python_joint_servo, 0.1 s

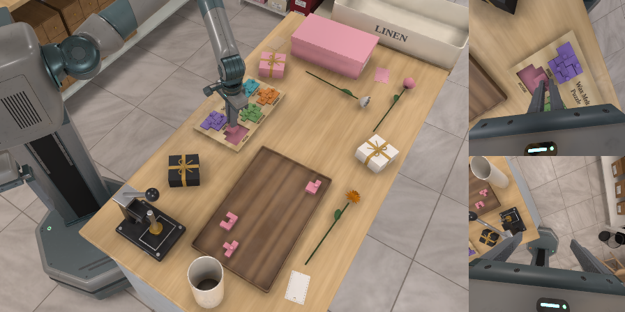R joints 119 15 -85 93 -61 100 -99, 520 1 402, 0 0 -100, 0 -100 0, 128. L joints 52 118 -85 122 90 -57 -77, 223 645 43, 0 0 -100, -99 -14 0, 12. Torso joints 767. Base. Camera 1048 244 1142, -51 25 -82, 45 89 0
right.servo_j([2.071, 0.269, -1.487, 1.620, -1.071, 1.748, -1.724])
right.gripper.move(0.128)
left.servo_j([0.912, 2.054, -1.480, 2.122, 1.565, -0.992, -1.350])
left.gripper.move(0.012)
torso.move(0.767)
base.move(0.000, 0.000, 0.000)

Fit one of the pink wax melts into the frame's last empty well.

left.servo_j([0.908, 2.042, -1.497, 2.120, 1.549, -0.974, -1.339])
left.gripper.move(0.007)
